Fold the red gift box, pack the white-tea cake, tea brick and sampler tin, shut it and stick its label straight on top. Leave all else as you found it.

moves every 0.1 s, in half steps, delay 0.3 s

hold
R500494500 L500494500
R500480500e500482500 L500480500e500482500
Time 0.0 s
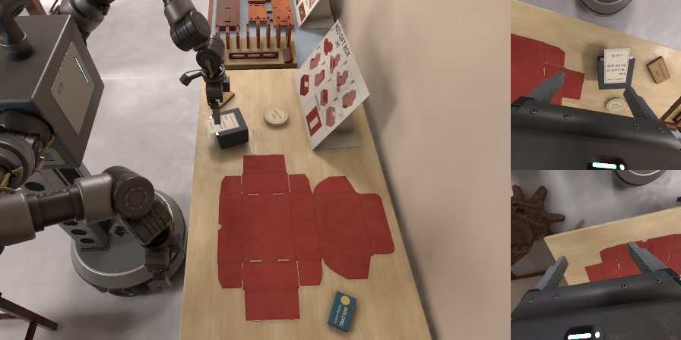C554 R449705327500600500495500600110e397612302 L470705454500600500495500600110e429605497

R500466500e502466500 L500466500e502466500
R498464502e502462500 L498464500e502462500
R498474502e500472500 L498474500e502472500
R500488500
hold
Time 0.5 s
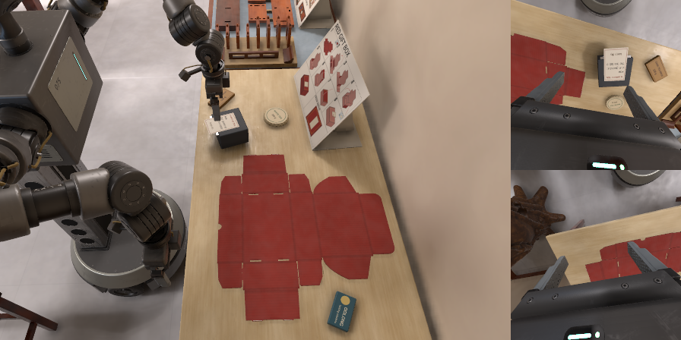C554 R449699327500600500494500600110e397606302 L470699454500600500495500600110e429599497

hold
hold
hold
L499502508500476500495
L500504518502448502487
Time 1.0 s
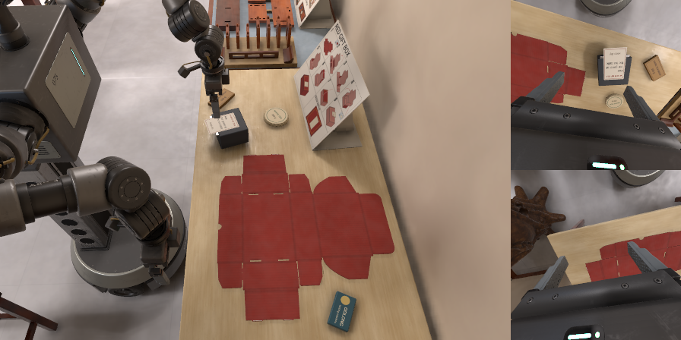C554 R449698326500600500495500600110e397604302 L470698454500600500495500600110e429598497

L503508526502424502500
L502510530502408502482
L500512530502400502500
L500510532502398502492
L502510530502400502500
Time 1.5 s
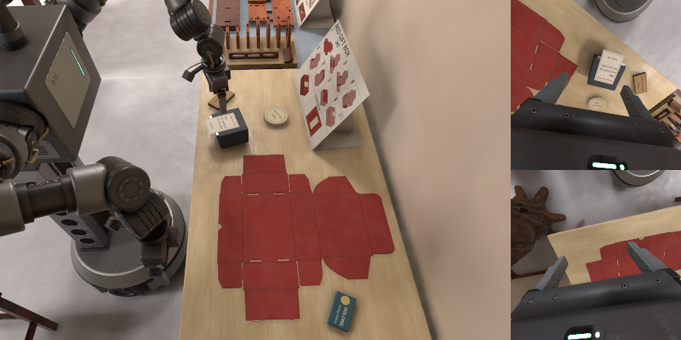C554 R449698326500600500495500600110e397604302 L470699459499600501446498584088e432601502

L502510530500400502492
L502510530500398502500
L500512530499400504491
L502512530499400504500e506524544
L502510528499400504492
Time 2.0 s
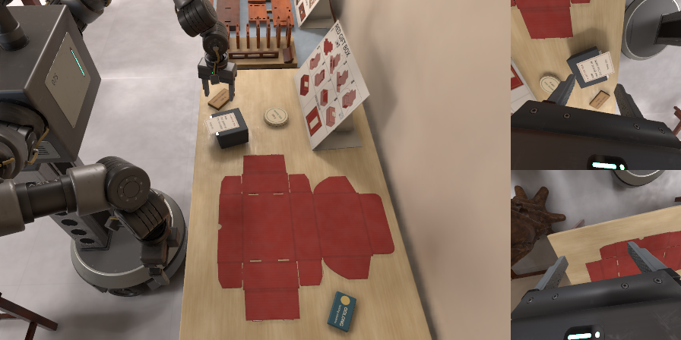C554 R449698326500600500495500600110e397604302 L470702467496600500400496504072e436608513

L502510528501398504500
L501508526500398502492
L502506518498400502500
L503504510496400501491
L503502504496400501500
